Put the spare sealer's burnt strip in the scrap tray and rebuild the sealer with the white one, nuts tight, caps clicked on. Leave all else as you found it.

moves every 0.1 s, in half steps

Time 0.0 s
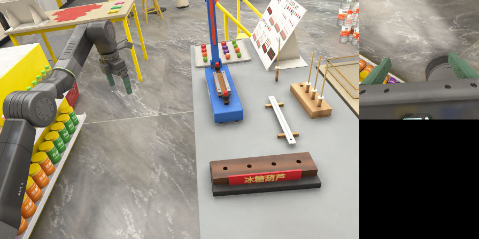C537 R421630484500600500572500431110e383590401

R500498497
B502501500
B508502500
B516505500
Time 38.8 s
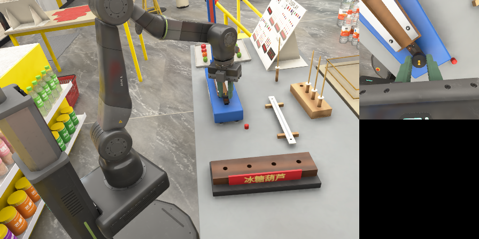C537 R523644469500600500588500452027e447540442

R500498500500398500500
R500498500500398500500
R500498500501396499500
R499498501500396500500
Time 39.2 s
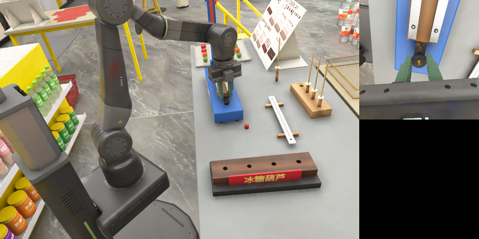C537 R523644469500600500593500536027e447540442

R499498501500398500500
R499498501501398499500
R500498500500396500500
R500498500500396500500
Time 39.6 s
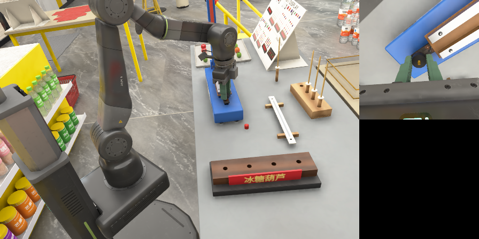C537 R523644469500600500541500591027e447540442

R500496500501396499500
R500496500500404500500
R499494501500416500500
R497494500501440499500
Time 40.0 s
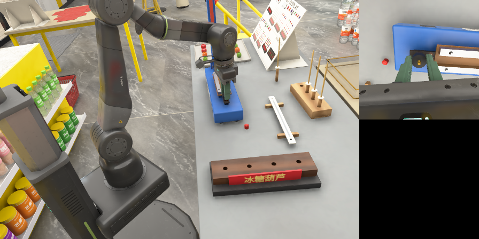C537 R523644469500600499476500597027e447540442

hold
R499494499500494500500
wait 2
R499494499500500500510
R499494501500500500509
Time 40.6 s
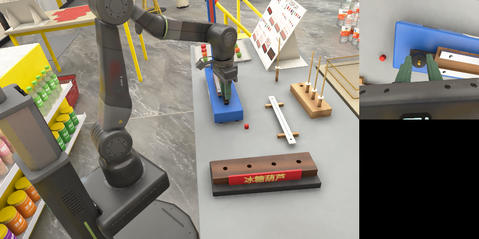C537 R523644469500600500469500595027e446540442

hold
hold
hold
hold
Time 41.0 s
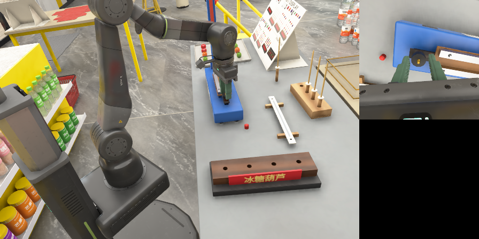C537 R523643469500600500469500595036e446540442

R497500497500516500500
R497500497500546500500
R499500499500572500500
R500500500500590500500
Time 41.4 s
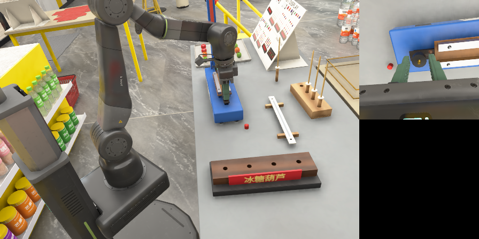C537 R523644469500600500508500600036e446540442

R500500500501600499500
R497500500501604499500
R497498500500604500500
R497498500500602500500
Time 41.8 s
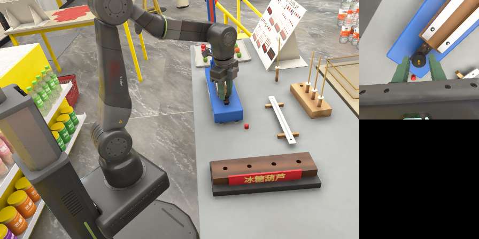C537 R523644469500600500576500565036e446540442

R499500499500602500500
R499500499500604500500
R499498499500604500500
R497498500500602500500
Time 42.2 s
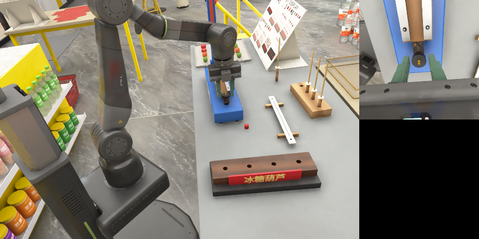C537 R523644469500600500600500503036e446540442

R497500500500602500500
R500500500500604500500
R500498500500604500500
R499498499500602500500
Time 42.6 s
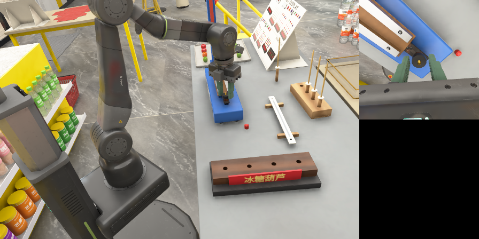C537 R523644469500600500567500426036e446540442

R499500499500602500500
R499500499500604500500
R497500500500604500500
R497498500501602499500
